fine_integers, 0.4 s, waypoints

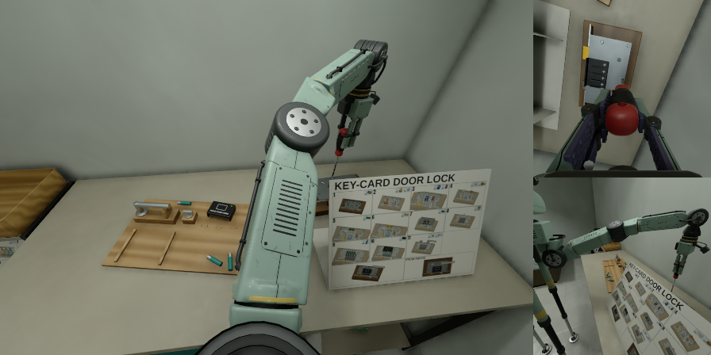R 813 -330 990, 0 1 -100, 96 27 0, 30. Base. Camera 240 -9 1355, 74 -8 -66, -10 -99 0
81342,-32972,98998,-18987,-24987,-62,3044,0,0,0

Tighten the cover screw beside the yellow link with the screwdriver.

81197,-33017,98444,-22823,-21541,-69,2117,-4,20,0
